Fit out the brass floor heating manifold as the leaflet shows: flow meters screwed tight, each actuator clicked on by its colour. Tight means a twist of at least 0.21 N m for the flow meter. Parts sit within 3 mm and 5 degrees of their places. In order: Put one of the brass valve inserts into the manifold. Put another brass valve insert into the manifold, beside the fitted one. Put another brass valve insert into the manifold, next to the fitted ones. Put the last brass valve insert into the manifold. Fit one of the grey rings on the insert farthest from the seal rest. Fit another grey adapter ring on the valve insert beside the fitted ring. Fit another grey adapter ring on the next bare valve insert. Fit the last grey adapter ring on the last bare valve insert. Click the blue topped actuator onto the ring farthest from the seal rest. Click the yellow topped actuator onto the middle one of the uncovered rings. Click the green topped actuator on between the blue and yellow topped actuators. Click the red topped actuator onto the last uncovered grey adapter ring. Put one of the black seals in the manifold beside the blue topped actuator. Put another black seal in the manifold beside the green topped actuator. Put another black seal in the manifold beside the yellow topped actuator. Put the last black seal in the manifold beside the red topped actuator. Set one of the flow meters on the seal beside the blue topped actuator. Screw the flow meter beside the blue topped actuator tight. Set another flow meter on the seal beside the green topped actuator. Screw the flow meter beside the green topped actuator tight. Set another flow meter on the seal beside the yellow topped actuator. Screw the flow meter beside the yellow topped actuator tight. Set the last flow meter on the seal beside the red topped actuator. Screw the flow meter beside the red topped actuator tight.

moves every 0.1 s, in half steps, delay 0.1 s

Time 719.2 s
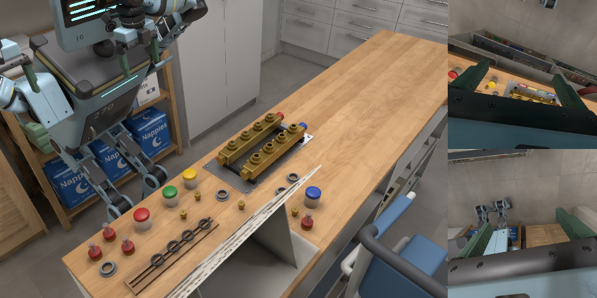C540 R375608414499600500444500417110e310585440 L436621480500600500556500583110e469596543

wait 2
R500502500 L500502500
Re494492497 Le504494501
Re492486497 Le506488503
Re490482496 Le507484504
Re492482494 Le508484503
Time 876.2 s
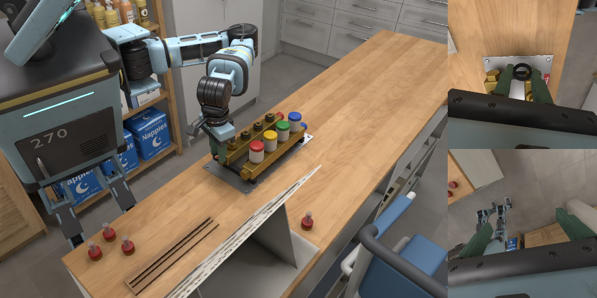C540 R339608336499600500420500440110e276560379 L494667436500600499445501584031e509615514

L537500575
L527506552
L516506528
L508504510
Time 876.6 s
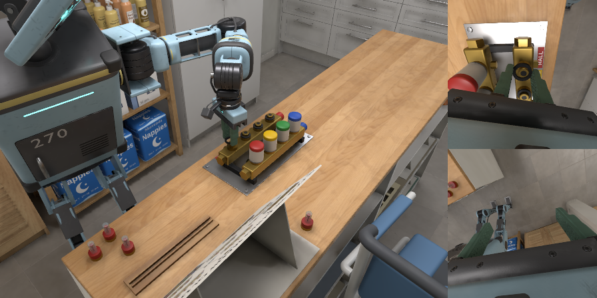C540 R339608336499600500420500440110e276560379 L501667451500600500446500584031e502616527

hold
L500500500
hold
hold
L500506500
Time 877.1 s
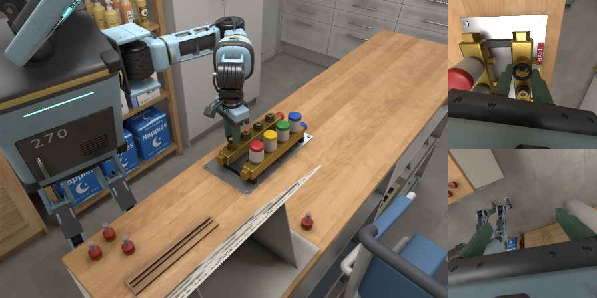C540 R339608336499600500420500440110e276560379 L502667451501600500445500584031e502616528

L500514500
L500518500
L500518500
L500518500
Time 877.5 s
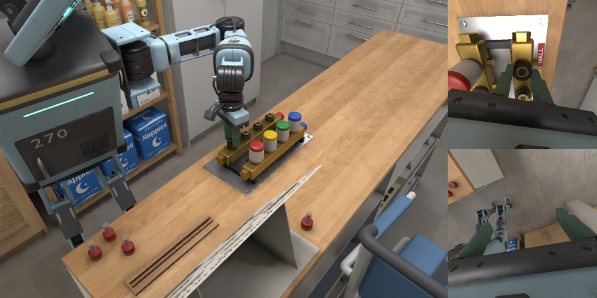C540 R339608336499600500420500440110e276560379 L502671451501600500445500584031e502616528

L500518500
L500512500
hold
L500502500
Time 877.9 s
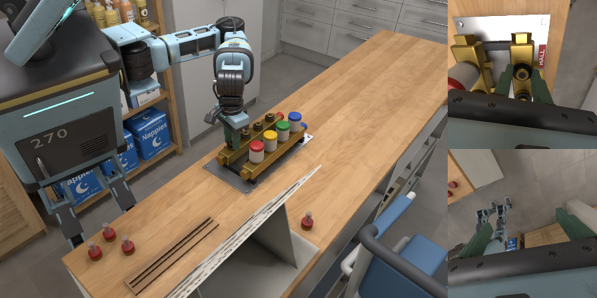C540 R339608336499600500420500440110e276560379 L502673451501600500445500584031e502617528

hold
L500502500500502502512
hold
L500502500500500500500
hold
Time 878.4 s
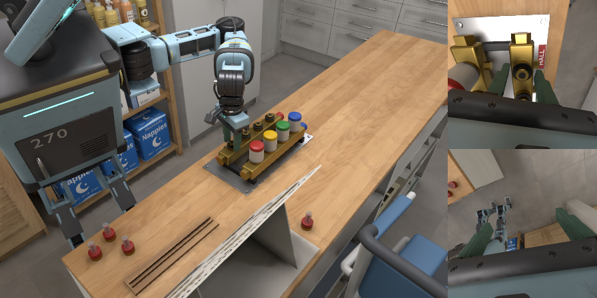C540 R339608336499600500420500440110e276560379 L502673451500600500446500584043e502617528

hold
hold
L500484500498484500500
L502468498498468502500
L502462496498462502500
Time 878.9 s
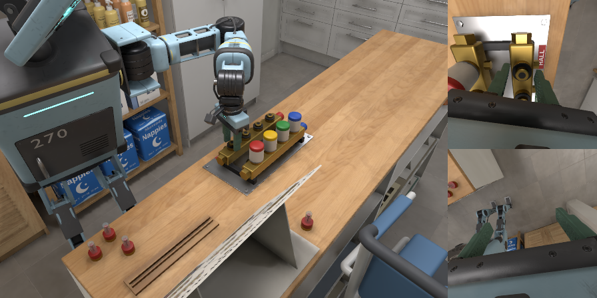C540 R339608336499600500420500440110e276560379 L502671451500600499439501579043e502616528

L504464496496462502500
L504466494496464504500
L506466492498464504500
L510466488498462504500
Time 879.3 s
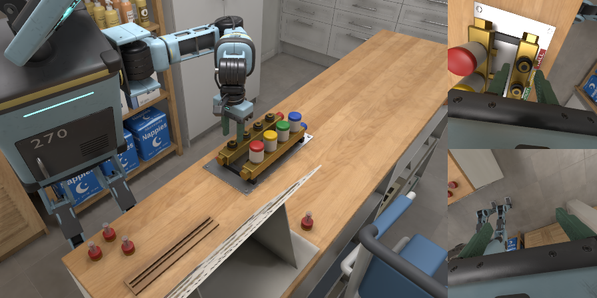C540 R339608336499600500420500440110e276560379 L502663450498600496420501559043e502616528

L512468486498462504500
L516472482498464504500
L518476480498464504500
L520478478498462504500
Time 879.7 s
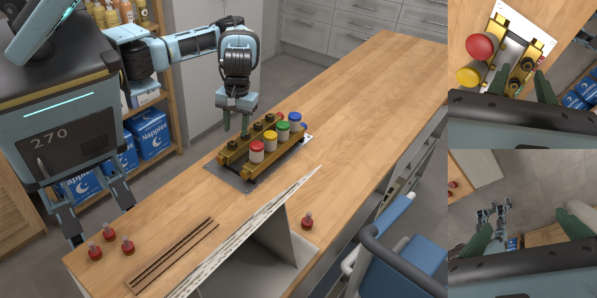C540 R339608336499600500420500440110e276560379 L506657447497600494406499535043e504615525

L522482478498462504497
L524488476498464504500
L524490474498464504500
L524494474498462504500
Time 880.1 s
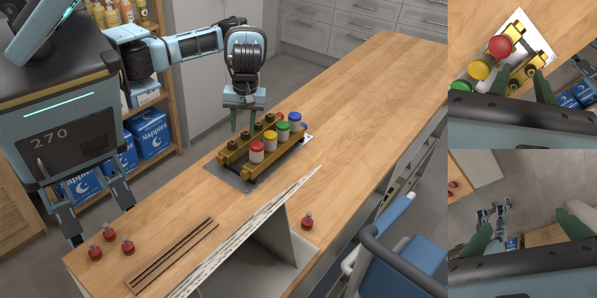C540 R339608336499600500420500440110e276560379 L511653441495599491400495504040e506614521

L524496472498462504500
L526500472498464506500e510492482
L526500474498464506500
L526502474498464506500
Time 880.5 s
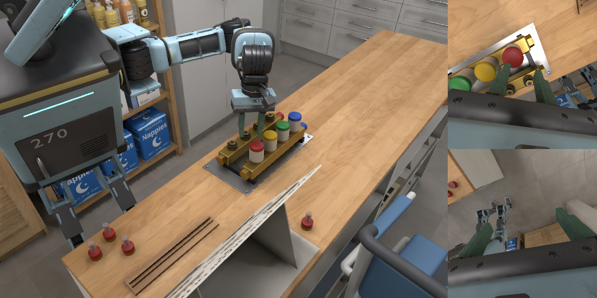C540 R339608336499600500420500440110e276560379 L516652436494599488403491479040e508613516

L524506474500464506500
L524506474500462506500
L524506472498462506500
L524506474498464506500
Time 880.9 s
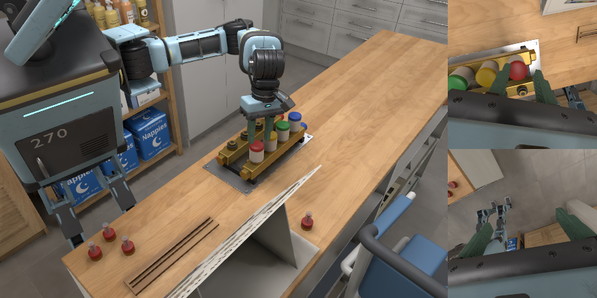C540 R339608336499600500420500440110e276560379 L522654430492599485415486450040e510613511

L524508474500464506500
L526508474500464508500
L524508474500464508500e506494480
L524510474500464508500e506492478
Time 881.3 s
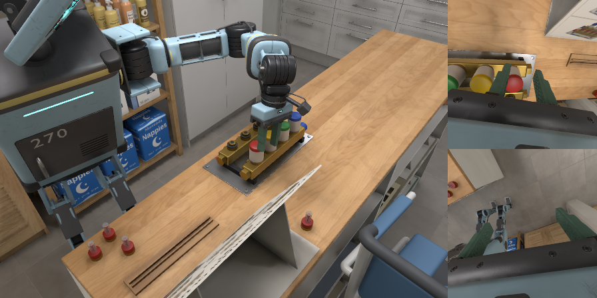C540 R339608336499600500420500440110e276560379 L527655425491598483430482431040e511613506

L524508474500464506500
L524508474500464508500
L524508474500464508500
L524510474500462508500
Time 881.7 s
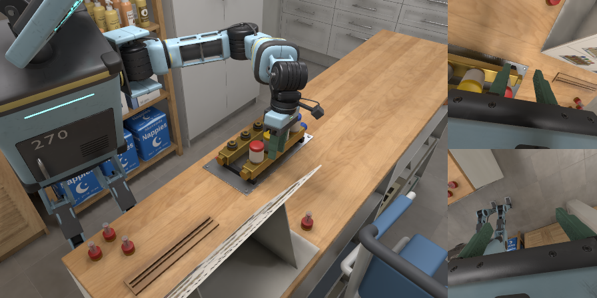C540 R339608336499600500420500440110e276561379 L533657418490597480455478413040e513612501

L522508472500464508500
L522510472500464510500
L524508472500464510500
L524508474500464510500
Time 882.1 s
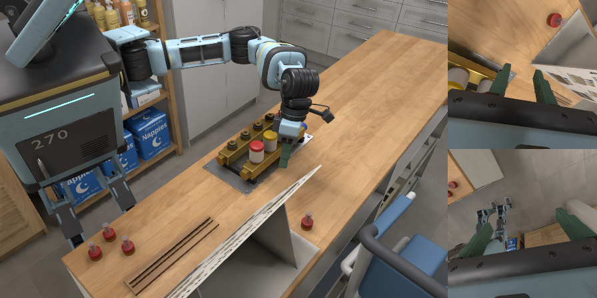C540 R339608336499600500420500440110e276561379 L537659413488597478479476405040e514613495

L522508472500464510500
L520508472500464510500
L520506470502464510500
L522506470502464510500
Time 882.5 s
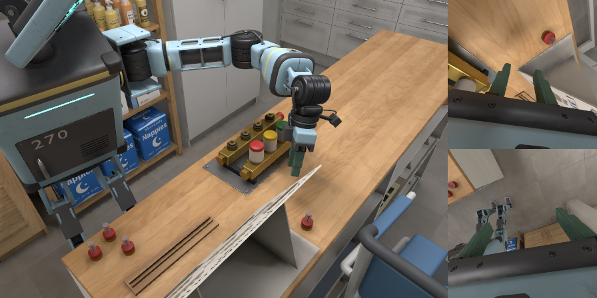C540 R339608336499600500420500440110e276561379 L542661407487596475508475403040e514613488

L520508470502464510500
L518508470502464512500
L518506468500466512500
L516504468500466510500
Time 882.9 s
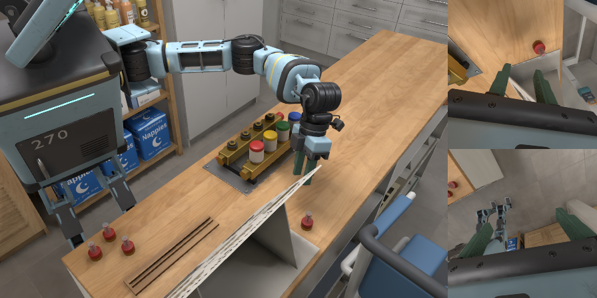C540 R339608336499600500420500440110e276561379 L547662401486595472535479409040e514614480

L515504466502464512500
L511504464502464512500
L507504464502466512500e495494462
L505510466502466512500
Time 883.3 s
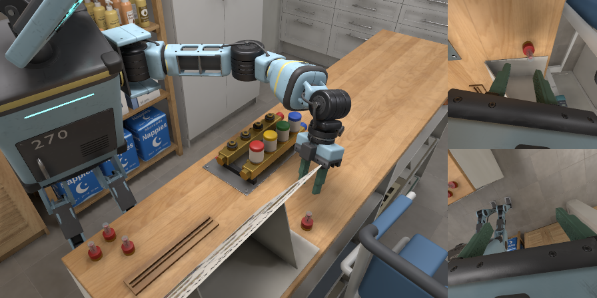C540 R339608336499600500420500440110e276561379 L550663392484594469563485423040e514614472

L502516470502464512500
L502528476504464514500
L502530482502466514500
L500532488502466514500
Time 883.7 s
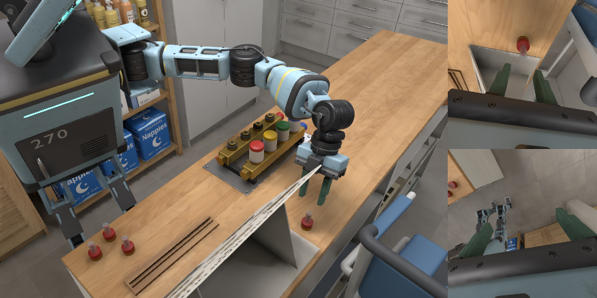C540 R339608336499600500420500440110e276560379 L550667387483593467580493440040e512616466

L500530496502468512500
L500520498502480508500
L500508500
hold
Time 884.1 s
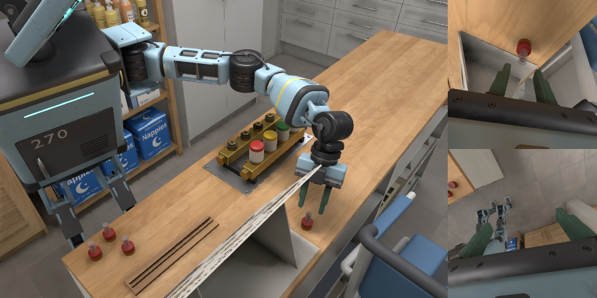C540 R339608336499600500420500440110e276560379 L550673386483592465590500456040e512618466

hold
L498506500500514500500
L496512500500524500500
L496524498500520500500
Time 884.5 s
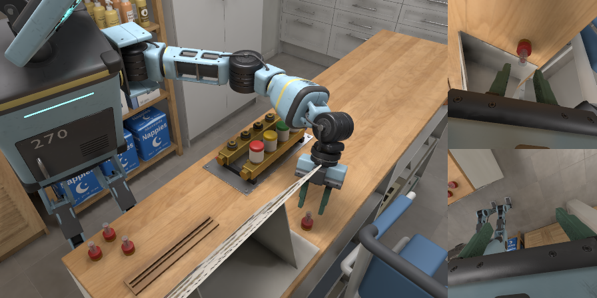C540 R339608336499600500420500440110e276560379 L550674386480592466587500450040e512619463

L498534500500510500500
L498548500500504500500
L500554500
L500548500
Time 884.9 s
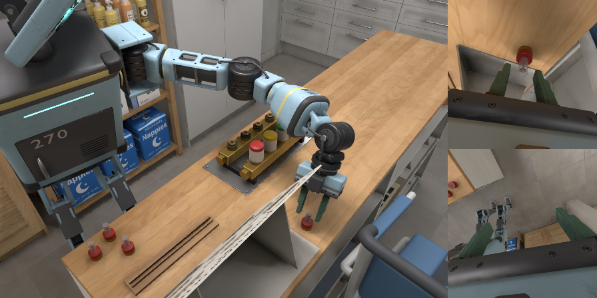C540 R339608336499600500420500440110e276560379 L549682386478592468583500444040e511624461

L500534500
L500518500
hold
hold
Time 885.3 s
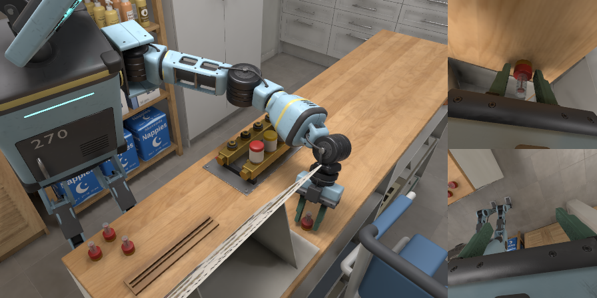C540 R339608336499600500420500440110e276560379 L549688386478592468583500444040e510626460

L500500500500500500460
hold
hold
hold
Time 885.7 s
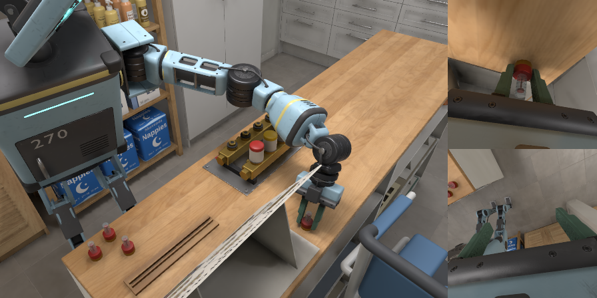C540 R339608336499600500420500440110e276560379 L549688386478592468583500444030e510626460

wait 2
L500470504500498500500
L498436510500494500500
L498416528500492500500
L493416546500492500500
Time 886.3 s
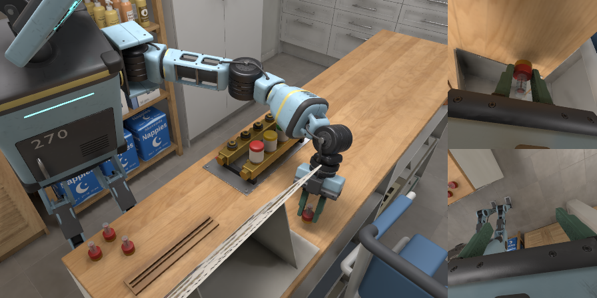C540 R339608336499600500420500440110e276560379 L549677389479592467585500447030e513621467

L491422564500492500500
L489432576502492500500
L487444586502492502500
L487452590500492502500
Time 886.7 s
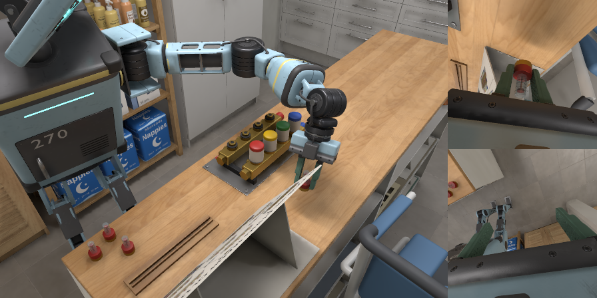C540 R339608336499600500420500440110e276560379 L546661407482592466588500453030e514614487

L487462594500492502500
L484466598500490502500
L484474600500490500500
L486476600500492500500
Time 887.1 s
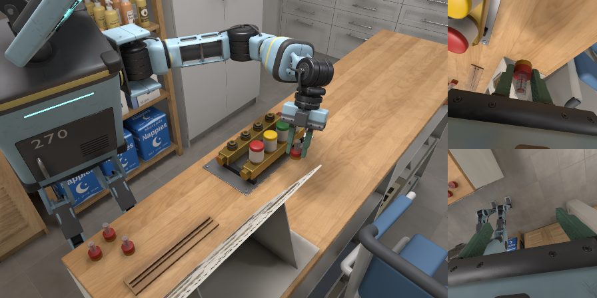C540 R339608336499600500420500440110e276560379 L543655425485592465591499459030e511614509

L484480600502492502500
L484482600500492502500
L484486602500492502500
L484488602500492502500
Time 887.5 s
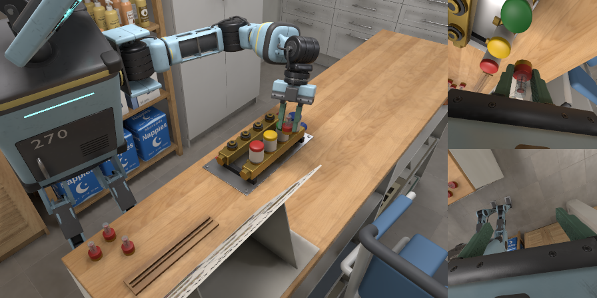C540 R339608336499600500420500440110e276560379 L540651447487592464594500465030e502615527

L484492602500492500500e451516573
L486498602500492500500e449522569
L486508600500492502500e443520563
L484518598500492502500e441520559
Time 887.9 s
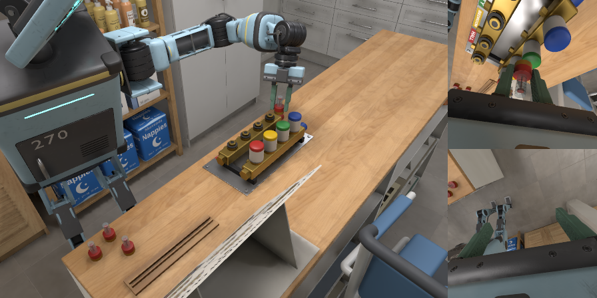C540 R339608336499600500420500440110e276561379 L537650469489592462596500471030e490619542

L487538590502490500500e443520551
L489552576500492500500
L493558548500494500500
L496554522500494500500
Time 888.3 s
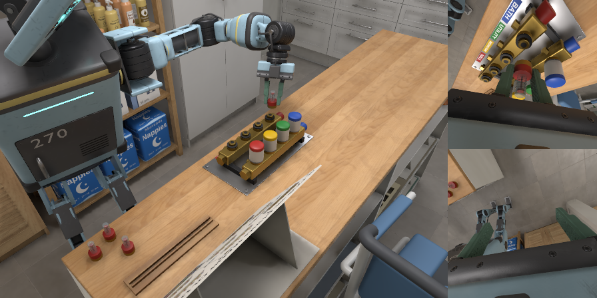C540 R339608336499600500420500440110e276560379 L534662485491592462597500478030e479623552

L500534506
L500514504
L500504502
L500500500
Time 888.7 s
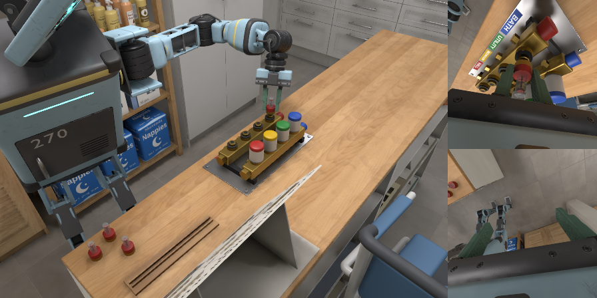C540 R339608336499600500420500440110e276560379 L534665486492592462598500479030e478623553

hold
hold
L500502498
L498506498
L498510498
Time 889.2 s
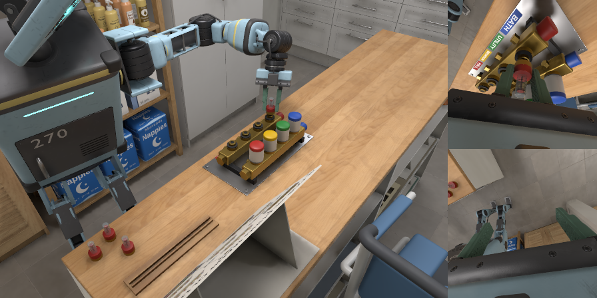C540 R339608336499600500420500440110e276560379 L534666486492592462598500479030e478623553

L500512500
L500514500e502508498
L500512500
L500506500
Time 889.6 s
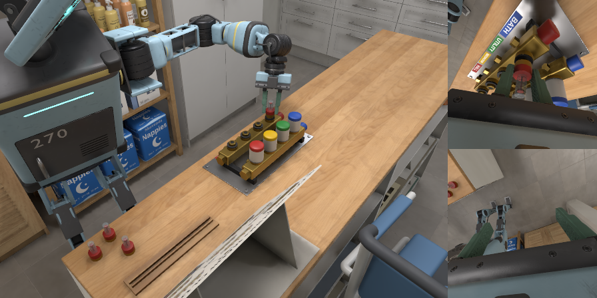C540 R339608336499600500420500440110e276560379 L534668486492592462598500479030e477624553

hold
hold
hold
L500504500500516500500
L500504500500532500500
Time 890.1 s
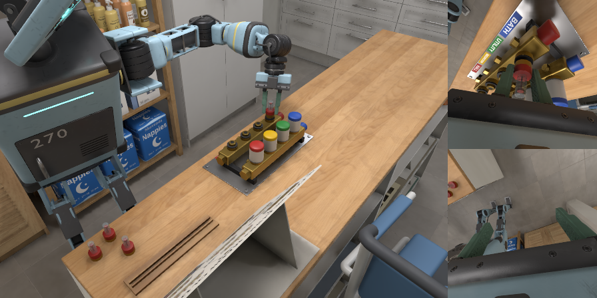C540 R339608336499600500420500440110e276560379 L534668486490592462597500474030e478623552

L500504500500538500500
L500504500500540500500
L500504500500540500500
L500504500500540500500e522500482
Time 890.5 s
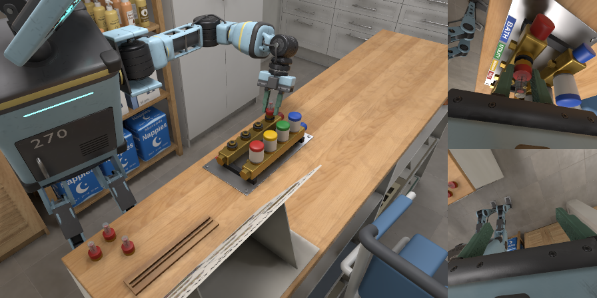C540 R339608336499600500420500440110e276560379 L533668486479592466585500448030e483622549

L500504500500538500500
L500504500500538500500
L500502500500540500500
L500502500500540498500
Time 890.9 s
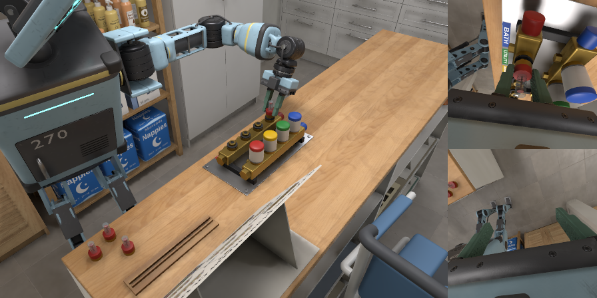C540 R339608336499600500420500440110e276561379 L533668486470592474567500426030e487621545

L500502500500540498500
L500502500500540500500
L500502500500540500500
L500502500500538500500
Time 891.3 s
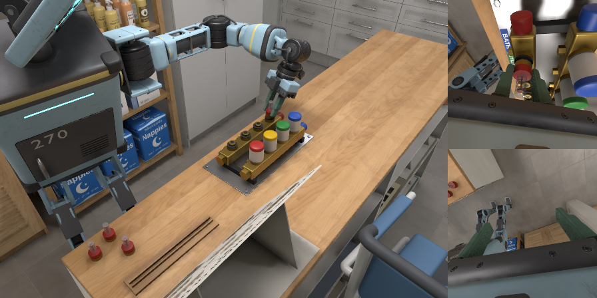C540 R339608336499600500420500440110e276561379 L533668486464592485539500408030e491620541

L500502500500538500500
L500502500500536500500
L500502500500524500500
hold
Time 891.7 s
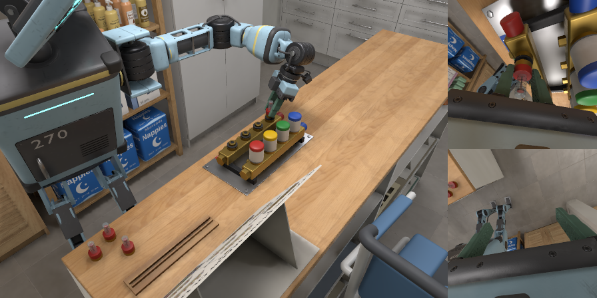C540 R339608336499600500420500440110e276561379 L533668487461592492520500402030e494619538

hold
L500502498500500500510
hold
hold
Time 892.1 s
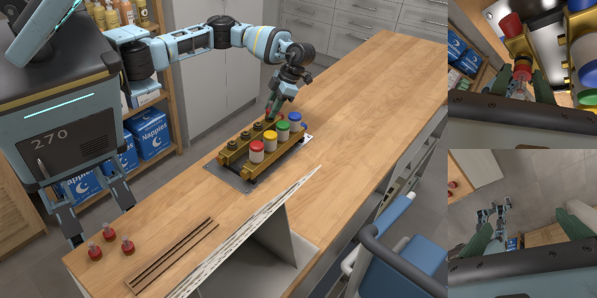C540 R339608336499600500420500440110e276561379 L533669486461592493519500402040e494619538

L500500500
L500500500500500496500
L502500500502500484500
L502502502504500472500e482510524
L502502502507500466500
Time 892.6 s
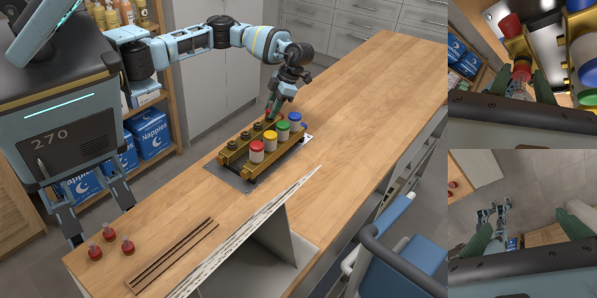C540 R339608336499600500420500440110e276561379 L533669486469595494519500402040e492619541

L502502502507500466500
L504500502507500466500
L504502502506494468500
L502500500506456480500e488508512
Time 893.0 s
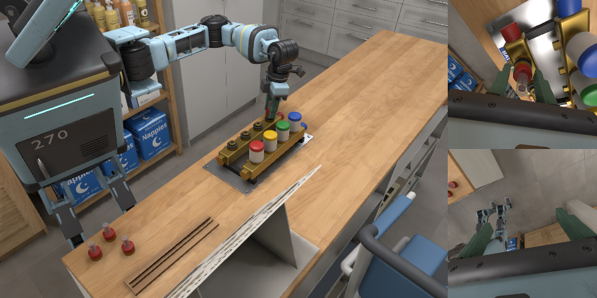C540 R339608336499600500420500440110e276561379 L534669487497600499521500402040e487620546

L500500500502418494500
L500500500500400500500
L500502500500396500500e502502500
L500500500502394500500
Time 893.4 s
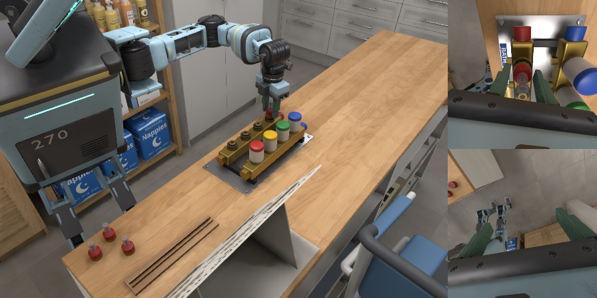C540 R339608336499600500420500440110e276561379 L534669487500600500578500437040e486621546

L500500500500394500500
L500500500500396500500e500504502
L500500500500402500500
L500500500500438502500
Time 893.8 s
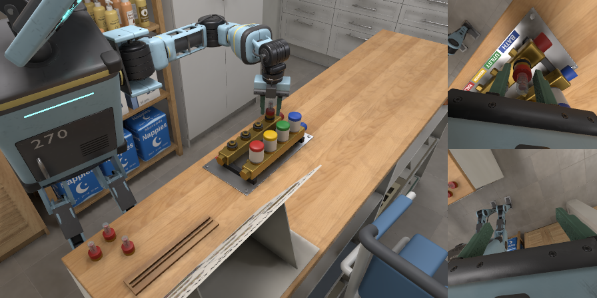C540 R339608336499600500420500440110e276560379 L534669487500600500600500500040e486621546

L500500500500478502500
hold
L500500500500500500460
hold
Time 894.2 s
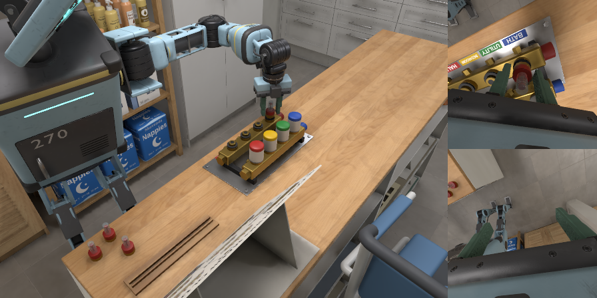C540 R339608336499600500420500440110e276560379 L534669487500600500598500519031e486621546

hold
hold
L500500500500508500500
L500500500500544500500
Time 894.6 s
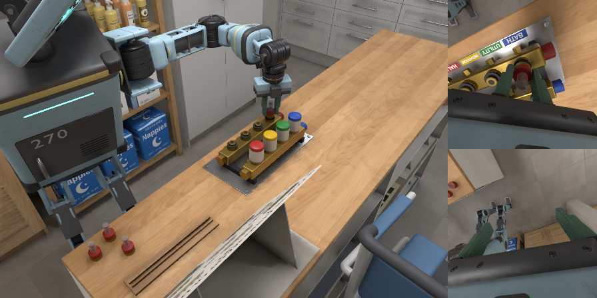C540 R339608336499600500420500440110e276560379 L534669487499600500598501519030e486621546

L500500500500582500500e500504502
L500500500500600500500
L500500500500604500500
L500500500498604500500e500504502
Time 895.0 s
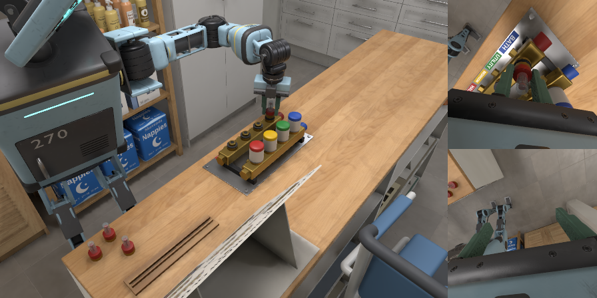C540 R339608336499600500420500440110e276560379 L534669487500600500587500451030e486621546

L500500500498604500500
L500500500500604500500
L500500500500604500500
L500500500498604500500e500506502
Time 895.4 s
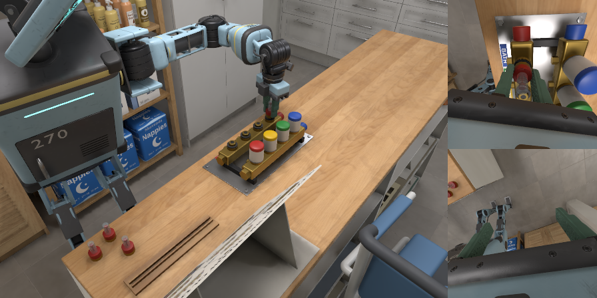C540 R339608336499600500420500440110e276560379 L534669487500600500528501404030e486621546

L500500500498604500500
L500500500498604500500
L500500500498604500500
L500500500498604500500e500502500
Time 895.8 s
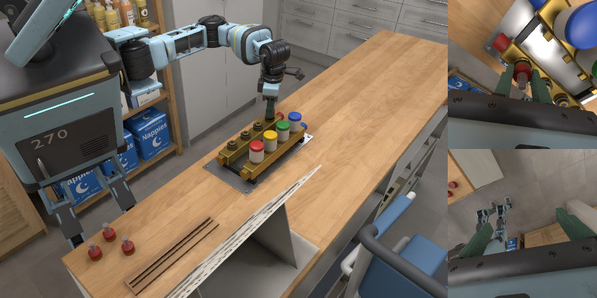C540 R339608336499600500420500440110e276560379 L534669487500600501461501408030e486620546

L500500500498604502500
L500500500498604502500
L500500500500604502500e502502500
L500500500500604502500
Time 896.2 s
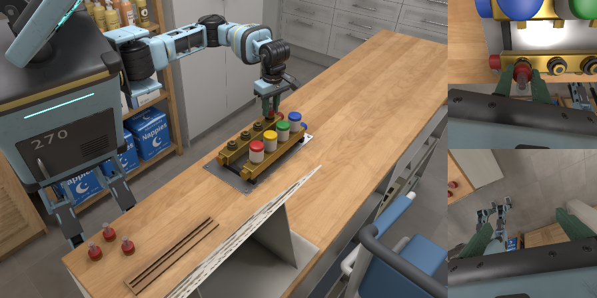C540 R339608336499600500420500440110e276560379 L534669487500600500407500462030e486621546

L500500500498604502500
L500500500498604502500e500504502
L500500500500604502500
L500500500500604500500
